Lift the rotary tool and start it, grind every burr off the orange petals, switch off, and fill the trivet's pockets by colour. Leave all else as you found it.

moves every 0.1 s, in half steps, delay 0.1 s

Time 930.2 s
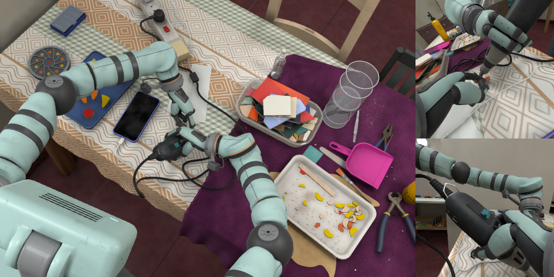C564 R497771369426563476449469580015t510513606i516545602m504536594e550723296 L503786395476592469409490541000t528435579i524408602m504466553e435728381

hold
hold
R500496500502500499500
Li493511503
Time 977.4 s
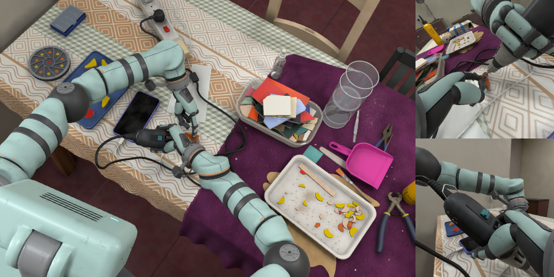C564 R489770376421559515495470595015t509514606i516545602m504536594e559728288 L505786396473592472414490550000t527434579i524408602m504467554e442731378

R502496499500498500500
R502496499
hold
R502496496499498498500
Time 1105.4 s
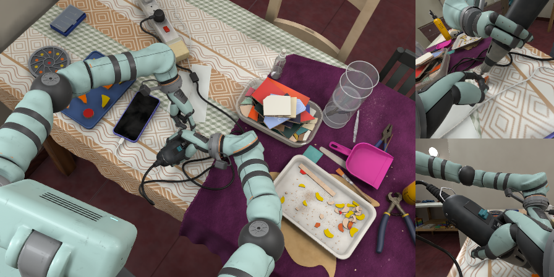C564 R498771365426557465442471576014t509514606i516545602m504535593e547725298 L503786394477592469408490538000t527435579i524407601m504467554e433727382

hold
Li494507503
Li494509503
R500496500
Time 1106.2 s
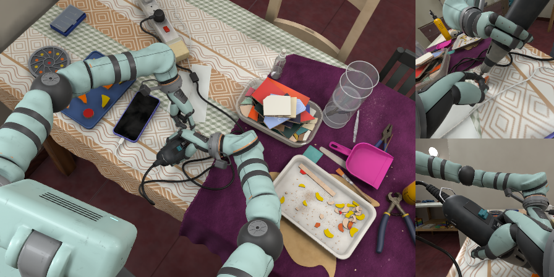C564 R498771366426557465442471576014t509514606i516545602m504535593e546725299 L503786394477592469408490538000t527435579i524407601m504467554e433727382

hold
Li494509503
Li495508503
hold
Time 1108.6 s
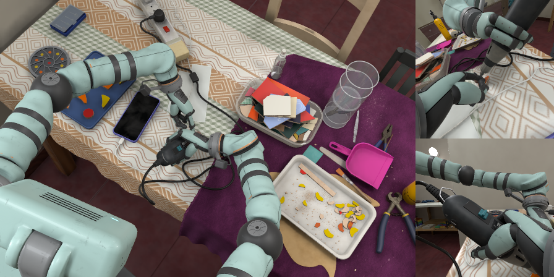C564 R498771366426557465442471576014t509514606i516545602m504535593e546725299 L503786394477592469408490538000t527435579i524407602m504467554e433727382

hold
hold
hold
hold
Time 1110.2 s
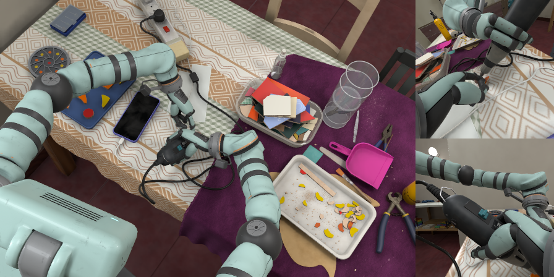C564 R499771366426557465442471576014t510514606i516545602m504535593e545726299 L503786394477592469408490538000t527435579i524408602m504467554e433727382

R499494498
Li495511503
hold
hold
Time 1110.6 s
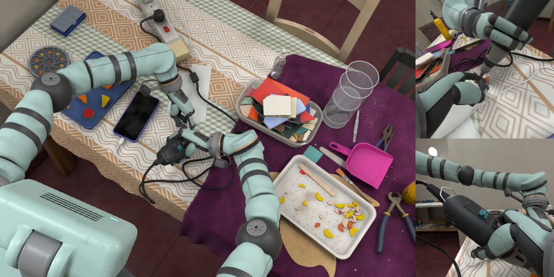C564 R498771366426557465442471576014t509514606i516545602m504535593e545725299 L503786394477592469408490538000t527435579i524408602m504467554e433727382

hold
hold
hold
R500496500
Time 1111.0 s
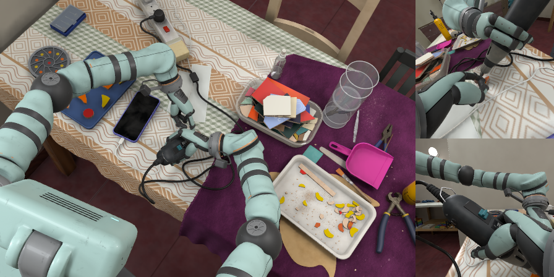C564 R498771366426557465442471576014t509514606i516545602m504535593e545725299 L503786394477592469408490538000t527435579i524408602m504467554e433727382

hold
hold
hold
hold
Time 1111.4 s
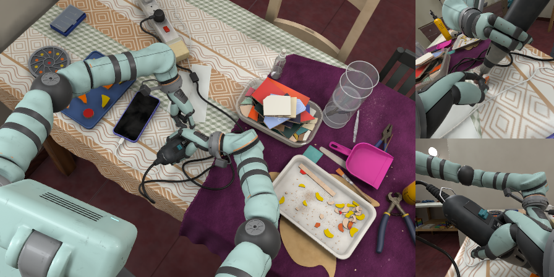C564 R498771366426557465442471576014t509514606i516545602m504535593e545726299 L503786394477592469408490538000t527435579i524408602m504467554e433727382

Li494511503
hold
hold
hold
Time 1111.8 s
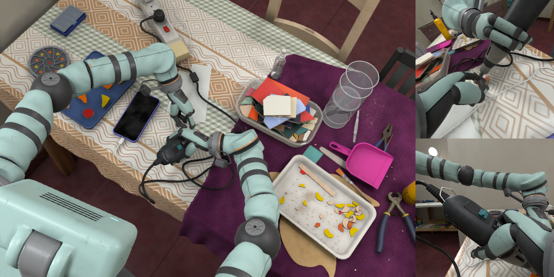C564 R498771366426557465442471576014t509514606i516545602m504535593e545726299 L503786394477592469408490538000t527435579i524408602m504467554e433727382

hold
hold
hold
Li494510503
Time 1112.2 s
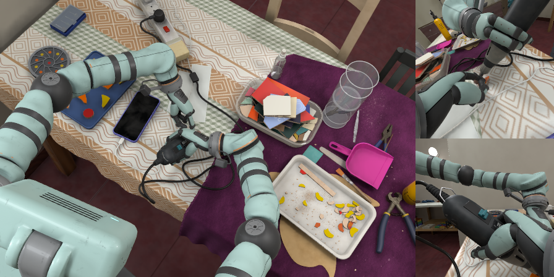C564 R498771366426557465442471576014t509514606i516545602m504535593e545726299 L503786394477592469408490538000t527435579i524408602m504467554e433727382

hold
hold
hold
hold
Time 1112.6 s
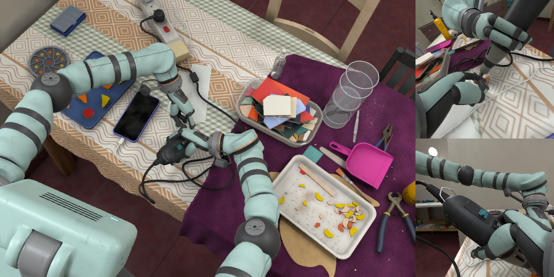C564 R498771366426557465442471576014t509514606i516545602m504535593e545726299 L503786394477592469408490538000t527435579i524408602m504467554e433727382

R500496500
hold
hold
hold
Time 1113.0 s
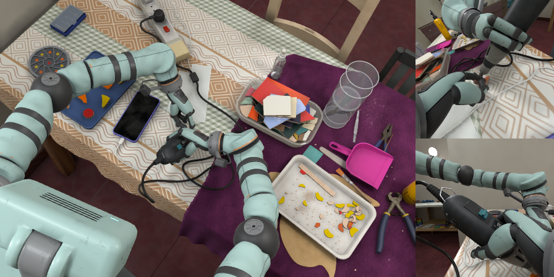C564 R498771367426557465442471576014t510514606i516545602m504535593e544726299 L503786394477592469408490538000t527435579i524408602m504467554e433727382

hold
hold
hold
hold
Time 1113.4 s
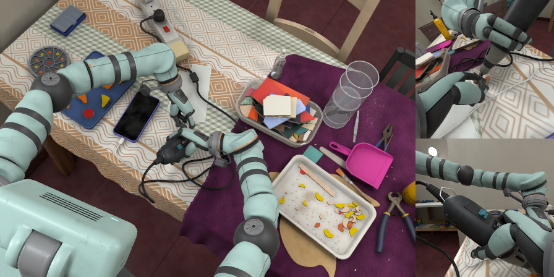C564 R498771367426557465442471576014t510514606i516545602m504535593e544726299 L503786394477592469408490538000t527435579i524408602m504467554e433727382

hold
hold
hold
hold
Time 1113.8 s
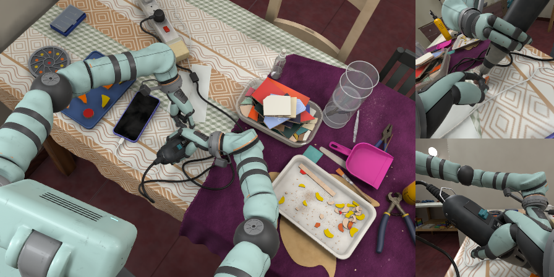C564 R498771367426557465442471576014t510514606i516545602m504535593e544726299 L503786394477592469408490538000t527435579i524408602m504467554e433727382

hold
hold
Li493510503
hold
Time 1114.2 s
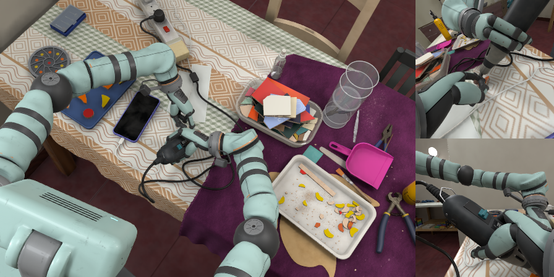C564 R498771367426557465442471576014t510514606i516545602m504535593e544726299 L503786394477592469408490538000t527435579i524408602m504467554e433727382

hold
hold
R500496500
hold
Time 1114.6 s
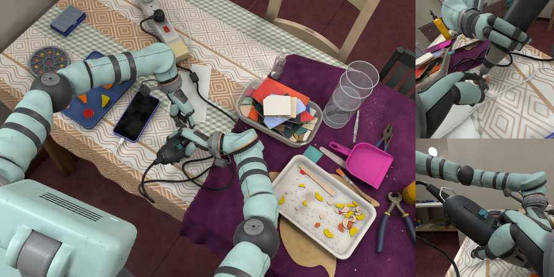C564 R498771367426557465442471576014t510514606i516545602m504535593e544726300 L503786394477592469408490538000t527435579i524408602m504467554e433727382

hold
hold
hold
Li494510503
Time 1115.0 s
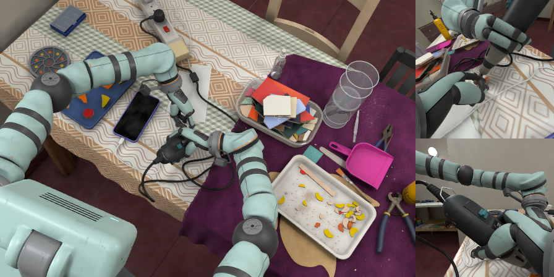C564 R498771367426557465442471576014t510514606i516545602m504535593e544726300 L503786394477592469408490538000t527435579i524408602m504467554e433727382

hold
hold
hold
hold
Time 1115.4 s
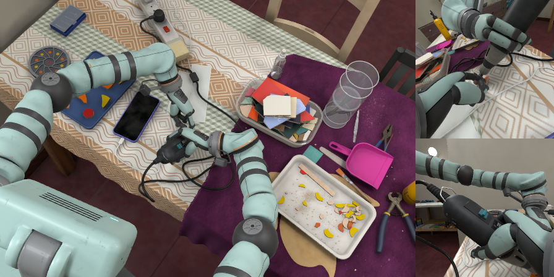C564 R498771367426557465442471576014t510514606i516545602m504535593e544726300 L503786394477592469408490538000t527435579i524408602m504467554e433727382

hold
hold
hold
hold
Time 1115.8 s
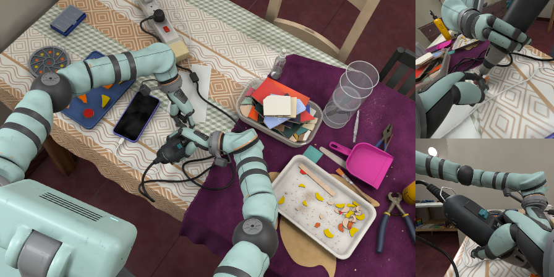C564 R498771367426557465442471576014t510514606i516545602m504535593e544726300 L503786394477592469408490538000t527435579i524408602m504467554e433727382

R499496498
hold
hold
Li494510502
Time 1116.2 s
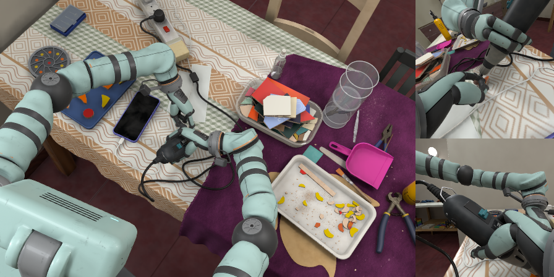C564 R498771367426557465442471576014t510514606i516545602m504535593e544726300 L503786394477592469408490538000t527435579i524408602m504467554e433727382

hold
hold
Li494510503
hold
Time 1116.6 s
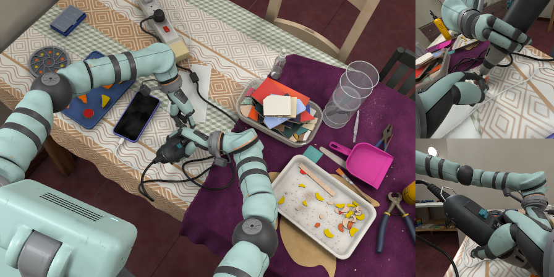C564 R498771367426557465442471576014t510514606i516545602m504535593e544726300 L503786394477592469408490538000t527435579i524408602m504467554e433727382

R502496499
hold
hold
R499496498
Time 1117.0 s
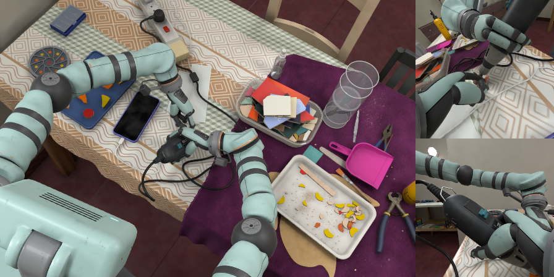C564 R499771367426557465442471576014t510514606i516545602m504535593e543726300 L503786394477592469408490538000t527435579i524408602m504467554e433727382

hold
hold
hold
hold
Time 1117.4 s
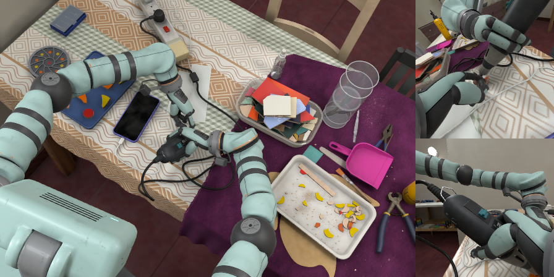C564 R499771367426557465442471576014t510514606i516545602m504535593e543726300 L503786394477592469408490538000t527435579i524408602m504467554e433727382

hold
hold
hold
hold
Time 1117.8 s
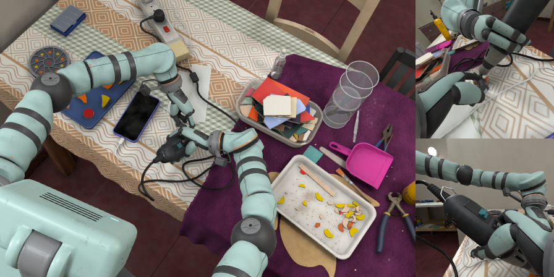C564 R499771367426557465442471576014t510514606i516545602m504535593e543726300 L503786394477592469408490538000t527435579i524408602m504467554e433727382

hold
R502496499 Li495509503
hold
hold
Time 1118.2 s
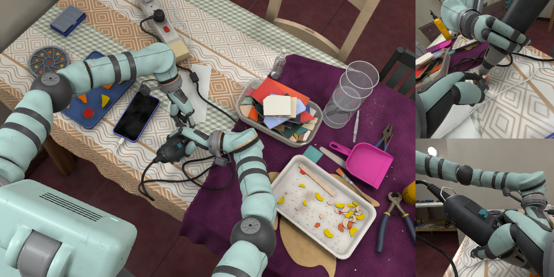C564 R499771368426557465442471576014t510514606i516545602m504535593e543727300 L503786394477592469408490538000t527435579i524408602m504467554e433727382

hold
hold
R503494497
R506492498
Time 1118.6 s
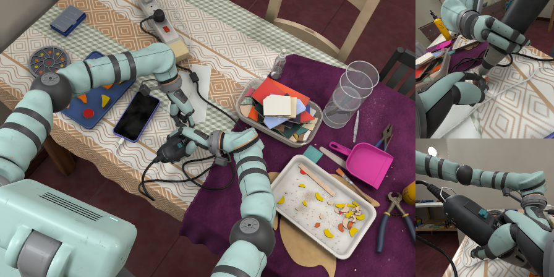C564 R499771368426557465442471576014t510514606i516545602m504535593e542727300 L503786395477592469408490538000t527435579i524408602m504467554e433727382

R512486492500500500500
R521482485499502498500
R531474471499506498500
R539466456499510496500 L496512495
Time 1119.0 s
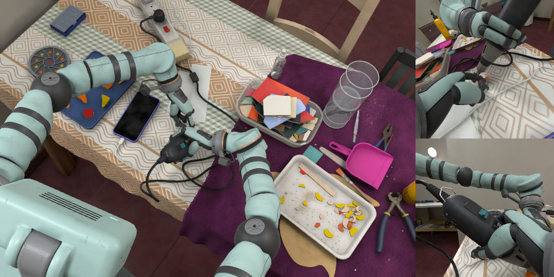C564 R501770366426557465442472577014t509514606i516545602m504535593e546725299 L503786395477592469408490538000t527435579i524408602m504467554e433727382

R545460441499514496500 L496504495
R547456431496516495500 L496492495505500509500
R549456427496516495500 L496480495506494508500
R547454429496516495500 L499472496507484505500i497507502
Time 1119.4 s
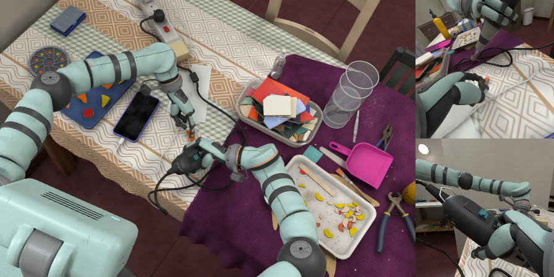C564 R511762353424559473451475584014t509514606i516545602m504535593e569711279 L503785394475592470408487537000t527435579i521413604m504467554e431725383

R543456430496516495500 L504474492510468505500i502497499
R538460436496514495500 L507484489512456505500i504493498
R529470454497510497500 L508490491515450503500i504493498
R519480470497506500500 L509494492514446501500i503495498
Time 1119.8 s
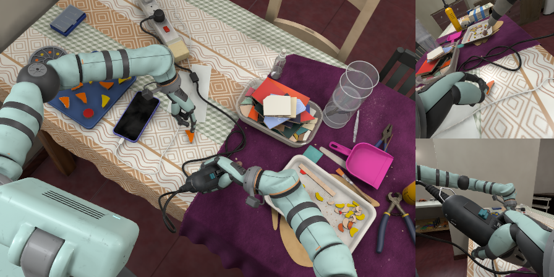C564 R519755341423561480460478589014t509514606i516545602m504535593e577704265 L504781393478593470403482516000t527435579i521413604m504467554e425721384

R508490485 L509496492514446501500e484464506
R503494495 L511494491514446501500e495458504
L511494491514446501500
L511492491513446502500
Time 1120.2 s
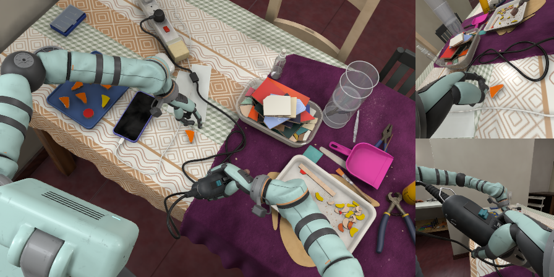C564 R522753337422560481462479590014t509514606i516545602m504535593e579702261 L506781392488596474405482474000t527435579i524408602m504467554e420712386

L509494489513446502500
L511494488514446501500
R499496498 L511494491515446503500
L511494491515446503500
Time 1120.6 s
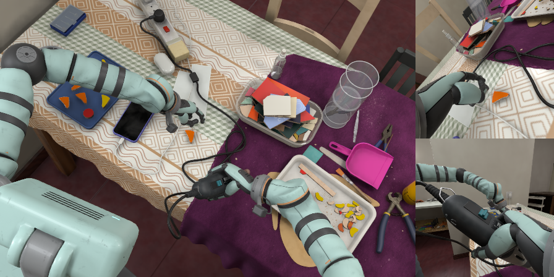C564 R522752337422560481462479590014t509514606i516545602m504535593e579701261 L509780390496598481424485437000t527435579i524408602m504467554e423706386

L512494490514446501500
L512494490514446501500
L512494490513446502500
L512494490513446502500
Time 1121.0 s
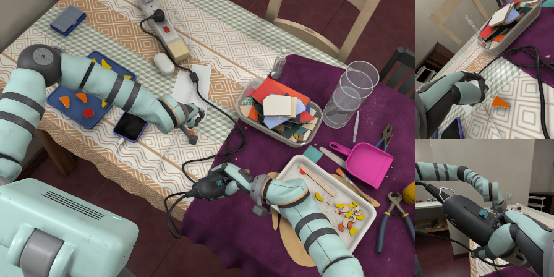C564 R522753337422560481462479590014t509514606i516545602m504535593e579701261 L512779389501600492460493409000t527435579i524408602m504467554e436705383

L508494491513456502500
L506496492510470502500
L503496495504484502500
hold
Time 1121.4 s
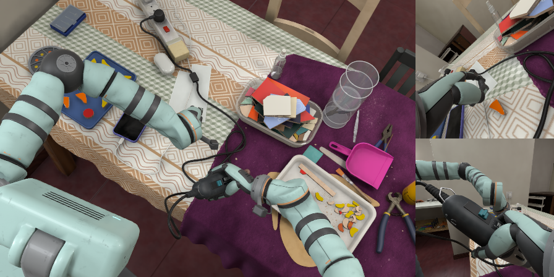C564 R522753337422560481462479590014t509514606i516545602m504535593e579701261 L515779388500600500486500401000t527435579i524408602m504467554e444704381

hold
hold
hold
hold
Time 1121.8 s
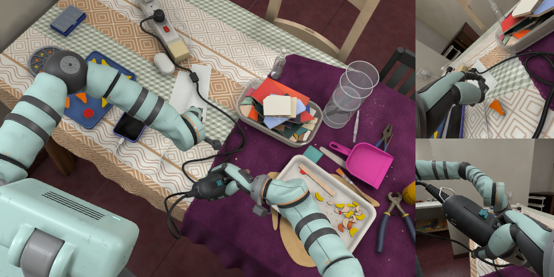C564 R522753337422560481462479590014t509514606i516545602m504535593e579702261 L515779388500600500488500401000t527435579i524408602m504467554e445704380

L504498507
L514498520
L524498532
L531498539500498497500
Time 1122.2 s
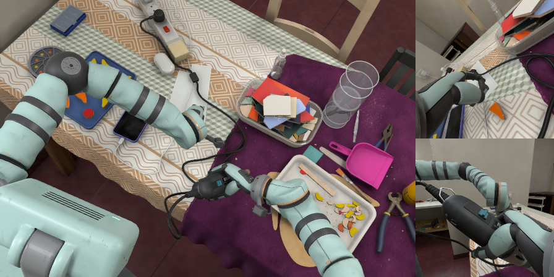C564 R522753337422560481462479590014t509514606i516545602m504535593e579702261 L516779390500600500488500401000t527435579i524408602m504467554e446705380

L527498535
L518498521
L508496509
hold
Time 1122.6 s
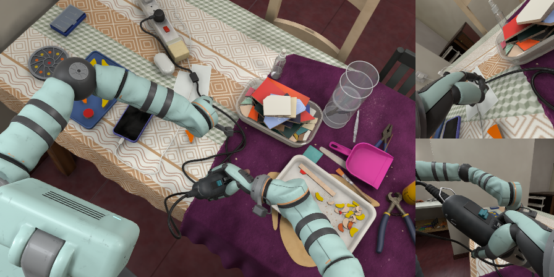C564 R522753337422560481462479590014t509514606i516545602m504535593e579702261 L522779397500600500489500401000t527435579i524408602m504467554e449708379

L497496500
hold
hold
L495498497500506500500
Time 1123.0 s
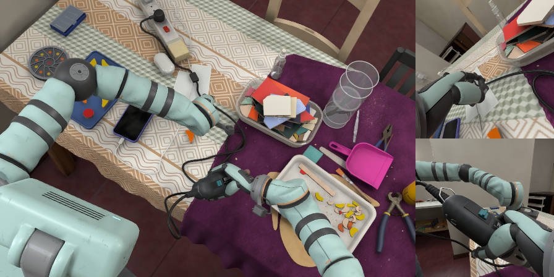C564 R522753337422560481462479590014t509514606i516545602m504535593e579702261 L523779398501600500489500401000t527435579i524408602m504467554e449708379

L492498496497514500500
L485498497493528498500e469498513
L477498498489540496500
L473498499486548496500
